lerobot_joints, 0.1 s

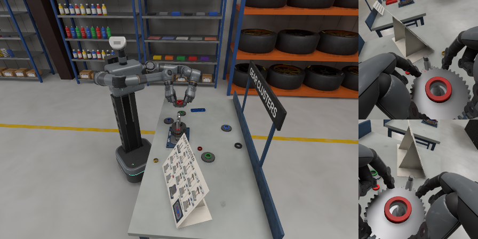R joints 103 16 -81 91 67 -100 150, 549 172 1119, 23 26 -94, 66 -75 -4, 48, tips 10 2 123, 27 90 125, 6 45 64, -14 43 56. L joints 48 71 -27 101 101 -73 11, 594 229 1121, -24 -29 -93, -85 53 5, 48, tips 10 -5 123, 28 -92 125, 6 -45 63, -14 -42 56. Torso joints 688. Base. Camera 1614 -553 1881, -66 47 -58, 58 81 0
{"right_j1.pos": 103.3, "right_j2.pos": 15.5, "right_j3.pos": -80.8, "right_j4.pos": 90.8, "right_j5.pos": 67.4, "right_j6.pos": -99.7, "right_j7.pos": 150.3, "right_grip.pos": 50, "right_thumb_x.pos": 9.7, "right_thumb_y.pos": 2.4, "right_thumb_z.pos": 122.8, "right_index_x.pos": 27.5, "right_index_y.pos": 89.6, "right_index_z.pos": 124.9, "right_middle_x.pos": 5.6, "right_middle_y.pos": 44.7, "right_middle_z.pos": 63.9, "right_ring_x.pos": -13.6, "right_ring_y.pos": 43.1, "right_ring_z.pos": 56.1, "left_j1.pos": 47.7, "left_j2.pos": 71.1, "left_j3.pos": -27.1, "left_j4.pos": 100.7, "left_j5.pos": 101.4, "left_j6.pos": -73.4, "left_j7.pos": 11.3, "left_grip.pos": 50, "left_thumb_x.pos": 10.2, "left_thumb_y.pos": -4.5, "left_thumb_z.pos": 123.3, "left_index_x.pos": 27.7, "left_index_y.pos": -92.1, "left_index_z.pos": 125.3, "left_middle_x.pos": 5.6, "left_middle_y.pos": -45.0, "left_middle_z.pos": 63.3, "left_ring_x.pos": -13.5, "left_ring_y.pos": -42.5, "left_ring_z.pos": 56.1, "t1.pos": 688.1, "forward.pos": 0.0, "left.pos": 0.0, "turn_left.pos": 0.0}

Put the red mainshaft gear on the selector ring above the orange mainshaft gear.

{"right_j1.pos": 102.2, "right_j2.pos": 18.4, "right_j3.pos": -81.1, "right_j4.pos": 89.8, "right_j5.pos": 65.8, "right_j6.pos": -96.9, "right_j7.pos": 146.3, "right_grip.pos": 35, "right_thumb_x.pos": 17.5, "right_thumb_y.pos": 22.2, "right_thumb_z.pos": 123.2, "right_index_x.pos": 25.6, "right_index_y.pos": 70.6, "right_index_z.pos": 124.2, "right_middle_x.pos": 5.6, "right_middle_y.pos": 44.8, "right_middle_z.pos": 63.8, "right_ring_x.pos": -13.5, "right_ring_y.pos": 43.2, "right_ring_z.pos": 56.0, "left_j1.pos": 52.7, "left_j2.pos": 65.6, "left_j3.pos": -30.6, "left_j4.pos": 97.0, "left_j5.pos": 98.9, "left_j6.pos": -74.7, "left_j7.pos": 12.0, "left_grip.pos": 34, "left_thumb_x.pos": 16.9, "left_thumb_y.pos": -20.5, "left_thumb_z.pos": 123.6, "left_index_x.pos": 26.6, "left_index_y.pos": -72.3, "left_index_z.pos": 125.4, "left_middle_x.pos": 5.6, "left_middle_y.pos": -45.1, "left_middle_z.pos": 63.2, "left_ring_x.pos": -13.4, "left_ring_y.pos": -42.5, "left_ring_z.pos": 56.1, "t1.pos": 688.4, "forward.pos": 0.0, "left.pos": 0.0, "turn_left.pos": 0.0}
